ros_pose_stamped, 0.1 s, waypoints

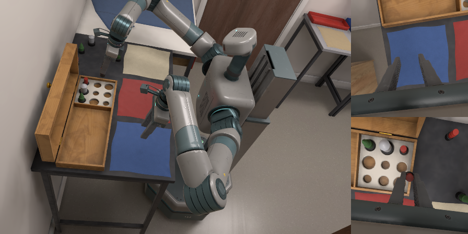R 609 -95 106, 25 0 -97, 0 -100 0, 18. L 409 277 179, 24 0 -97, 0 -100 0, 44. Base. Camera 510 915 1054, -19 -62 -76, -97 2 23
right_pose: {position: {x: 0.6087, y: -0.0955, z: 0.1056}, orientation: {x: 0.992, y: -0.001, z: 0.123, w: 0.000}}
right_gripper: {position: 0.0181}
left_pose: {position: {x: 0.4085, y: 0.2770, z: 0.1789}, orientation: {x: -0.992, y: 0.001, z: -0.123, w: 0.000}}
left_gripper: {position: 0.0442}
base: {forward: 0.0000, left: 0.0000, turn_left: 0.000}

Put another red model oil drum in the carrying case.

right_pose: {position: {x: 0.6249, y: -0.0296, z: 0.1008}, orientation: {x: 0.993, y: -0.001, z: 0.122, w: -0.001}}
right_gripper: {position: 0.0145}
left_pose: {position: {x: 0.4094, y: 0.2767, z: 0.1788}, orientation: {x: -0.993, y: 0.002, z: -0.121, w: 0.000}}
base: {forward: -0.0003, left: 0.0000, turn_left: 0.000}
